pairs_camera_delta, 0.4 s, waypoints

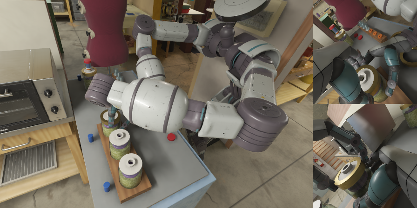R -203 90 773, -55 72 -42, -83 -43 35, 84, tips 22 5 153, 33 109 154, 8 109 153. L -200 49 726, -12 75 65, 28 65 -71, 78, tips 17 -8 153, 34 -105 155, 9 -107 155. Camera 673, 11 -76 -64

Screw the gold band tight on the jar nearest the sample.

R: position x=+13 y=-17 z=+9 rotation rx=+0.0 ry=-0.4 rz=-0.4 grip=+21 thumb thumb_x=-1 thumb_y=-9 thumb_z=+0 index index_x=+1 index_y=+12 index_z=+1 middle middle_x=+0 middle_y=+12 middle_z=+1 | L: position x=-1 y=-1 z=+0 rotation rx=+0.1 ry=+0.5 rz=+0.4 grip=-15 thumb thumb_x=+2 thumb_y=-35 thumb_z=-4 index index_x=-1 index_y=+17 index_z=-1 middle middle_x=+0 middle_y=+18 middle_z=-3
